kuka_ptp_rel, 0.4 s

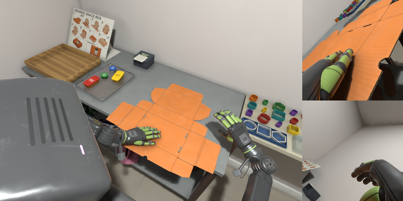R joints 35 37 -15 66 141 -65 -103, 589 -236 979, 55 75 -36, 0 44 90, 83, tips 15 -2 124, 21 96 125, 4 96 125, -12 97 122, -28 97 106. L joints 62 45 -98 126 8 -54 71, 404 47 802, 21 -14 -97, -80 55 -25, 32, tips 55 -104 74, 27 -145 95, 4 -156 99, -18 -146 96, -39 -121 88. Torso joints 380. Base. Camera 24 -178 1564, 63 32 -70, 50 -86 6

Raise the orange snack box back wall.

L: PTP_REL {A1 -1.41, A2 0.85, A3 -0.05, A4 2.39, A5 -1.84, A6 -1.64, A7 0.55}
L: GRIP(15.4)
L: SET_index({index_x -0.6, index_y 1.4, index_z 0.9})
L: SET_middle({middle_x 0.0, middle_y 3.5, middle_z 2.4})
